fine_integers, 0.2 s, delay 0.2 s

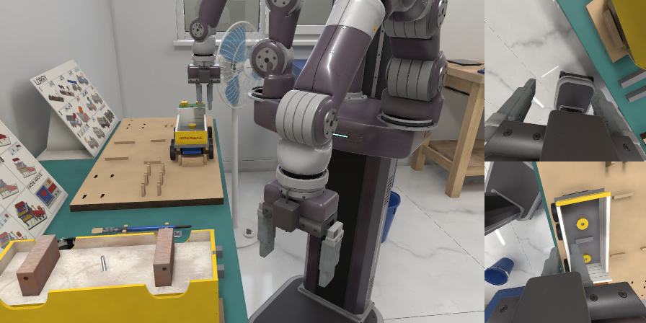R 130 -387 188, 0 -1 -100, 71 -70 1, 20. L 523 184 125, 0 0 -100, 0 -100 0, 94. Base. Camera 931 406 483, -72 -57 -40, -63 78 1
12976,-38734,18751,28888,12097,-73,1962,52346,18431,12455,-31408,-1,31,9400,0,0,0

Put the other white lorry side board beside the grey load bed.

18462,-33389,20711,28943,12120,-4,5962,52359,18443,12452,-31412,1,35,9400,-1,-5,-1
